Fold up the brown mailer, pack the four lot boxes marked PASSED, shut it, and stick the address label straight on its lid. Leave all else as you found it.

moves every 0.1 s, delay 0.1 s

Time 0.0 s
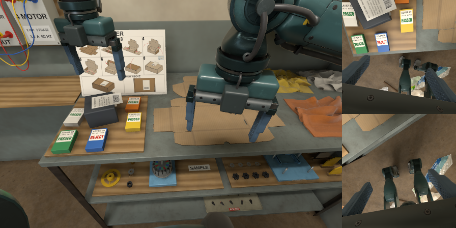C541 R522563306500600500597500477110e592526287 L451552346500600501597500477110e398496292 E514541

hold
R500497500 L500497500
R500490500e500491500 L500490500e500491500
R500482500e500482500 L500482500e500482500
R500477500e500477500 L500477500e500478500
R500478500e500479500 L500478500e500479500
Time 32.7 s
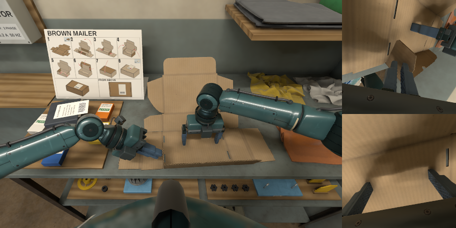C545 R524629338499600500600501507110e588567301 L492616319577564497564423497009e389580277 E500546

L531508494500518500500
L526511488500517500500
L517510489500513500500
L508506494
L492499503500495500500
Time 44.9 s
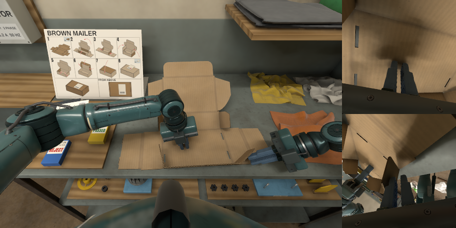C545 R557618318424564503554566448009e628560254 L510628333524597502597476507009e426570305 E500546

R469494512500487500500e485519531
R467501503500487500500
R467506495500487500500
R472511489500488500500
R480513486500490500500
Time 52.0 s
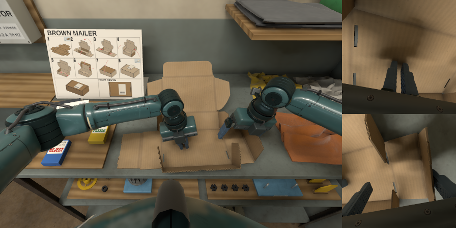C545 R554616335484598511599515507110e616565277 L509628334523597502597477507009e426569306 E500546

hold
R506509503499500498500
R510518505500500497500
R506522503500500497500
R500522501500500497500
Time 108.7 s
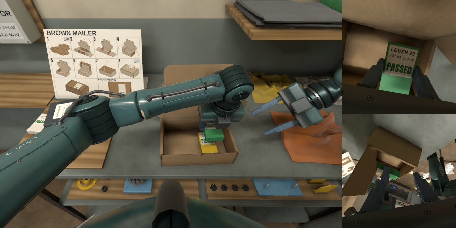C546 R561593330426567497546548425056e625560261 L530605336499597526600500505056e458563307 E500546

L501528500
L501533500
L500531499
L500525499
L499518500e499505498
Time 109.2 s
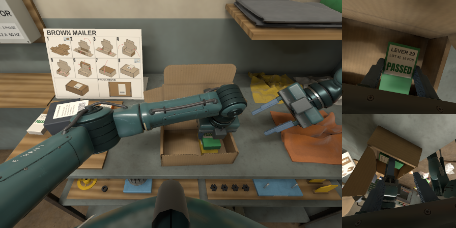C546 R561593330426567497546548425056e625560261 L530620336499597526600500505056e458571304 E500546

L500508500
hold
hold
L500500500500500500500
hold
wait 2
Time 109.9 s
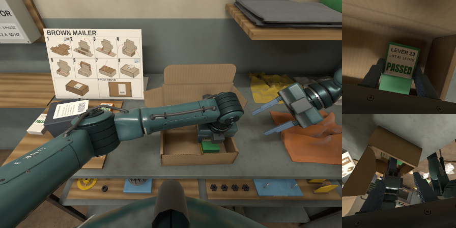C546 R561593330426567497546548425056e625560261 L530622336499596526600500505056e458571304 E500546

L500499500
hold
hold
hold
L500500500500500500512
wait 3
L500495498
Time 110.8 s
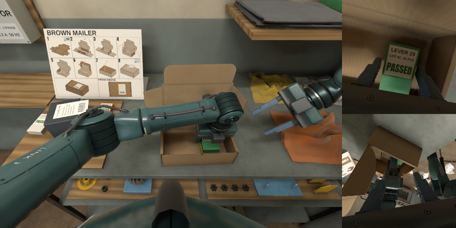C545 R561593330426567497546548425056e625560261 L530622337499596526600500505068e458571304 E500546

L500477493
L496461489
L481460489499500500500
L464468492
L447481497498501501500e451496507
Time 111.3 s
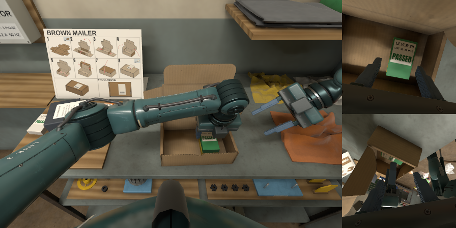C545 R561593330426567497546548425056e625560261 L525607332499597526600500505068e449567307 E500546

L437492499e440496503
L433496500498501501500e434491499
L433496500497501501500e435489494
L433496501497501501500e437492487
L434497504497501501500
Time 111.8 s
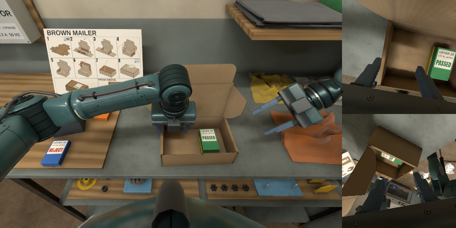C545 R561592330426567497546548425056e625560261 L491602331499597523600501502068e415562305 E500546

L436497512497501501500
L438497520496501501500
L444498531496502502500
L449498541496502502500
L454497547495502502500
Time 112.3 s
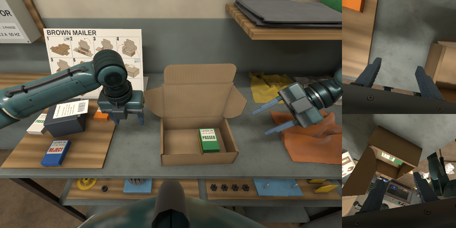C545 R561592330426567497546548425056e626560261 L458600342497599517600503499068e395558295 E500546

L457497549495502501500
L458498549496503501500e507488508
L458499549497503502500e513487512
L460505547498502502500e518490514
L466511541499501501500
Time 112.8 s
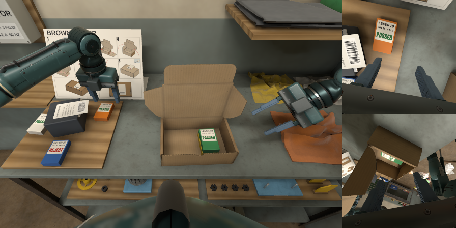C545 R561593330426567497546548425056e626560261 L435599368496600508600504495068e400553300 E500546

L480508524
hold
hold
L501501500
hold
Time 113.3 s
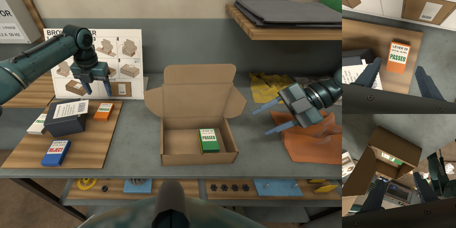C545 R561592330426567497546548425056e625560261 L427602376496600507600505494068e403552302 E500546

hold
L500511501
L499528504500499500500
L498538505
L499537505
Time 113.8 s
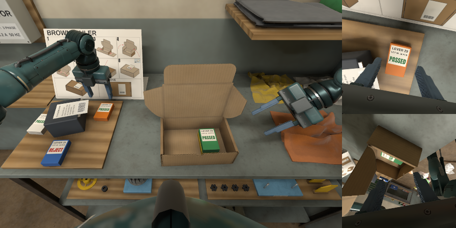C545 R561592330426567497546548425056e625560261 L427610378495600507600505495068e406557302 E500546

L499533504
L499528503
L499519502
L500508501
hold
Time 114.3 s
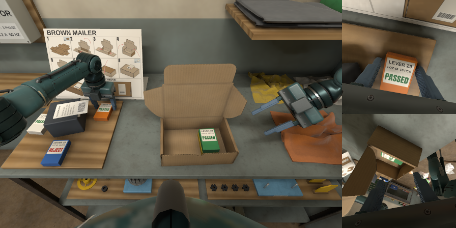C546 R561593330426567497546548425056e626560261 L427624379496600507600505495068e410562303 E500546

hold
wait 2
L499499500
hold
hold
L500500500500500500497
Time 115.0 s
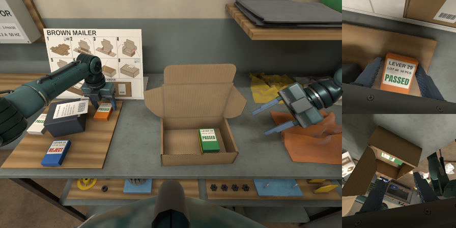C545 R561593330426567497546548425056e625560261 L426624379496600507600505495068e410562303 E500546

hold
hold
L500500500500500500497
hold
L500500500500500500497
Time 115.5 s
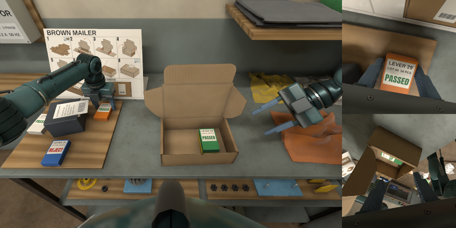C545 R561593330426567497546548425056e625560261 L426624379496600507600505495062e409562303 E500546

hold
L500500500500500500497
hold
L500500500500500500497
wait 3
L504488499
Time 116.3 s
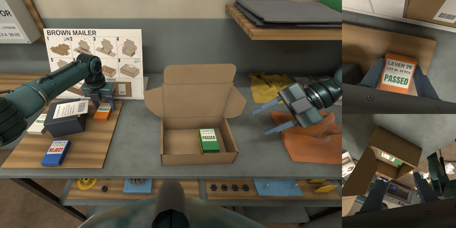C545 R561593330426567497546548425056e625560261 L426624379496600507600505495056e409562303 E500546

L510469498
L518454495e493480503
L525450489
L530460477499499500500
L534475463499498499500
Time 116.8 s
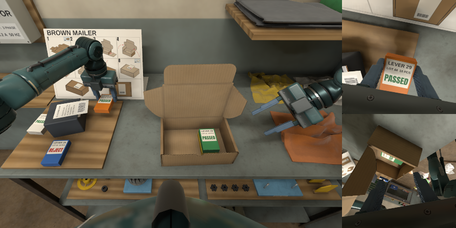C546 R561593330426567497546548425056e625560261 L435605375495600508600505495056e405554302 E500546

L535488453499497499500
L535495448499497498500
L536498447500497498500e488507491
L537500447499497498500e494505495
L541500452499498498500e505508501
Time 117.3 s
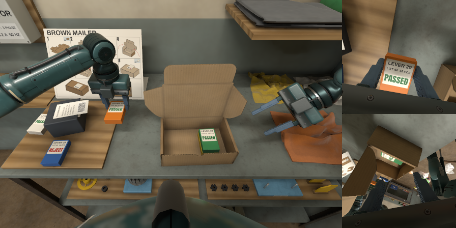C546 R561592330426567497546548425056e626560261 L454600350497600508600503500056e398557297 E500546

L547501460499498499500e518510508
L553503473499498499500e532509515
L557504487499498499500e540506518
L558504498
L558504506
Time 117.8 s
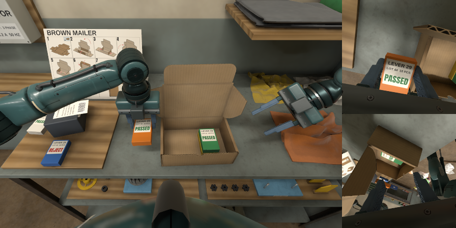C546 R561593330426567497546548425056e625560261 L482602335499600507600501504056e416561305 E500546

L558505510500500499500
L558505511
L543503508
L519501504
L503500502
